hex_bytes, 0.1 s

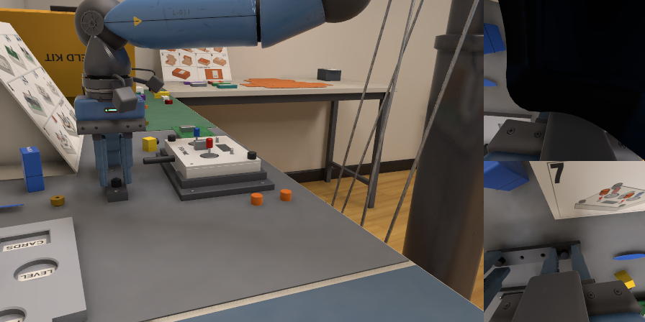R -237 209 674, 0 100 0, -42 0 91, 25. L -193 206 562, 0 100 0, 93 0 36, 25. Base. Camera 238, 1 30 95, 100 -3 0

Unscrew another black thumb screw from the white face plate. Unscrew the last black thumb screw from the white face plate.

800800800800800800BA97FB837787800800872BD3800800800
